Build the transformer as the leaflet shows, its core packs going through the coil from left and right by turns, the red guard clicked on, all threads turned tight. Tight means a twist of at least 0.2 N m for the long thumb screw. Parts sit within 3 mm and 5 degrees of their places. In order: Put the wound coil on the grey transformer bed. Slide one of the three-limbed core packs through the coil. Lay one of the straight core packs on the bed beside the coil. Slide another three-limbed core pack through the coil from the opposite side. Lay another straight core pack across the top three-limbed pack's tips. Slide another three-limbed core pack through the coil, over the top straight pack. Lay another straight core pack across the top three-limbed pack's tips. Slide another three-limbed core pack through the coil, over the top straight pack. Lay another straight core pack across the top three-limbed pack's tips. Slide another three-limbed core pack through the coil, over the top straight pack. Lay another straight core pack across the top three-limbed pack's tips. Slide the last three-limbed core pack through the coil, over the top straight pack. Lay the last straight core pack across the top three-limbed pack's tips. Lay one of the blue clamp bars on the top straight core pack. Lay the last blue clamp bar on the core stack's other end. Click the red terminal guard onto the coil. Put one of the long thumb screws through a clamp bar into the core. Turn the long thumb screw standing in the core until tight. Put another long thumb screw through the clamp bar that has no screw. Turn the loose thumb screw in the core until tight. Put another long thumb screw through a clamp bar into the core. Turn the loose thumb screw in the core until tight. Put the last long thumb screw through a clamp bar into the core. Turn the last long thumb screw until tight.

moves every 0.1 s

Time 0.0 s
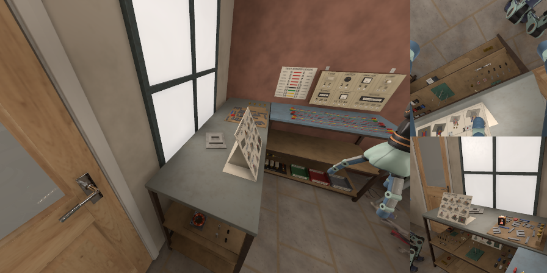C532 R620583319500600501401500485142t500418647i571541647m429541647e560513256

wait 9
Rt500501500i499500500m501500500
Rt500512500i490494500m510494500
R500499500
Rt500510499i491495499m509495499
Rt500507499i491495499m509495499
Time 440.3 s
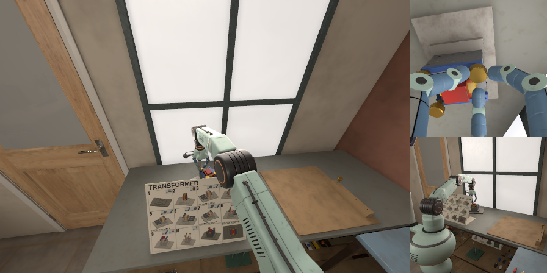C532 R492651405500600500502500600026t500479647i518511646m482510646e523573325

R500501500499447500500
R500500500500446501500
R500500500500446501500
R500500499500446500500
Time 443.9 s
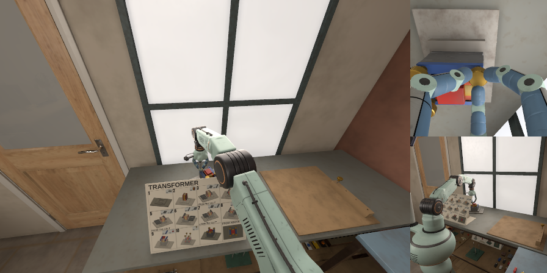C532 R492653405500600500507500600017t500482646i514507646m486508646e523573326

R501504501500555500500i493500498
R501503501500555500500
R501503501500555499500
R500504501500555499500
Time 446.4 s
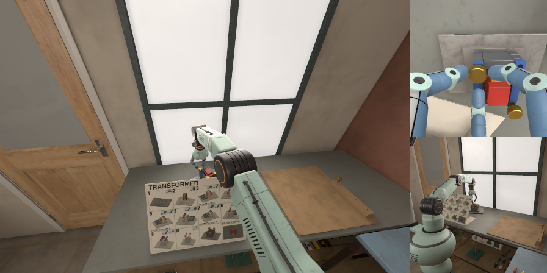C532 R492651405500600500600500506029t500477647i519511646m480511647e523572325

R500511500500491501500
R500510500
R500506500
hold
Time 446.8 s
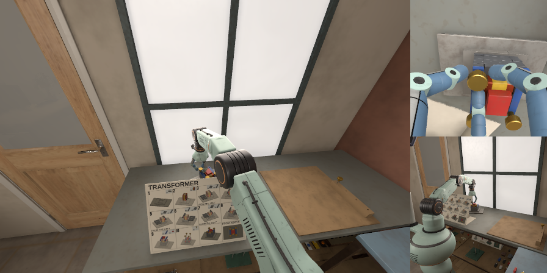C532 R492655405499600500600501510030t500477647i520511646m480511647e523573326

Rt500505500i496498500m505498500
hold
Rt500505500i496498500m505497500
Rt500501500i496498500m501499500
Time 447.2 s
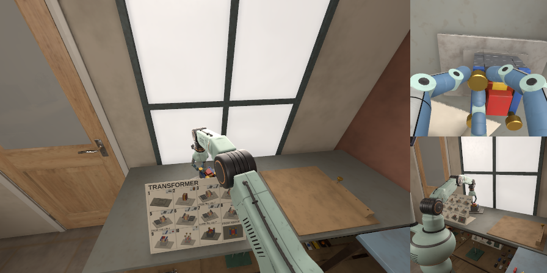C532 R492655405499600500600501510023t500481647i517510647m483510647e523573326

Ri496498500
Rt500502499i499500500m503498499
Rt500513494i487492492m517490491
Rt500522489i476486484m528484482
Rt500523488i475485482m528483480
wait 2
R500500500500508500500i476486483
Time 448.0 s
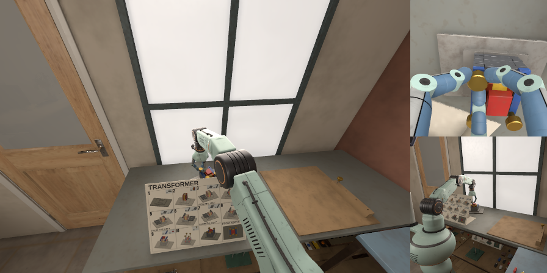C532 R492655405499600500600501510018t500483646i514508646m485509647e523573326

R500500500500516499500
R500500500500518499500
R500500501500519500500t500524486i471486479m528480478
R500500501500519500500t500527484i468485476m530477475
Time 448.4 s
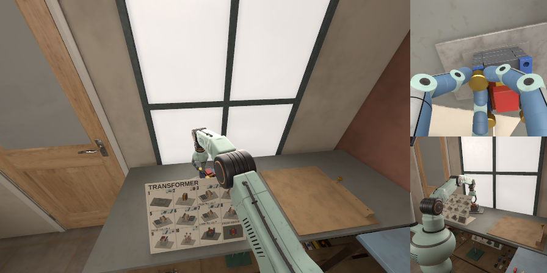C532 R492655405500600500598500480018t500483646i515506646m486511646e523573326

R500500501501519500500t500529481i465484472m533475470
R500500501501518500500
R501499501500518500500t500529482
R501499501500514500500m532474471
